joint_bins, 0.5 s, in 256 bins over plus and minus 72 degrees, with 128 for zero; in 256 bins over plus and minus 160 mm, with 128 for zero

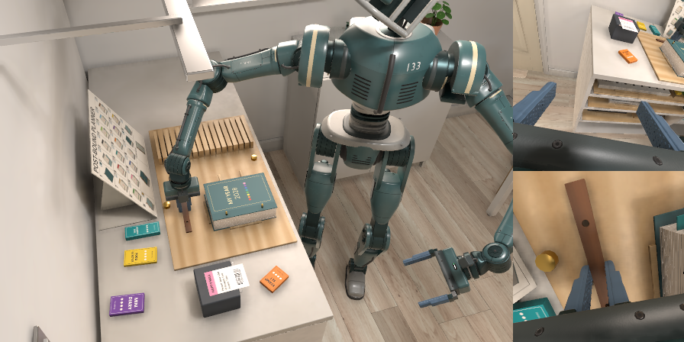R joints 6 73 -35 74 80 -59 -32, 327 -572 21, 0 0 -100, -42 91 0, 19. L joints 51 45 -72 72 136 -45 97, 547 146 149, 24 -85 -46, -95 -30 7, 110. Torso joints 490. Base. Camera 1231 -171 1199, -69 -12 -72, -19 98 2

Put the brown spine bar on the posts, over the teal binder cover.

124 140 131 140 135 126 133 1 128 128 128 128 128 128 128 255 128 128 128 128
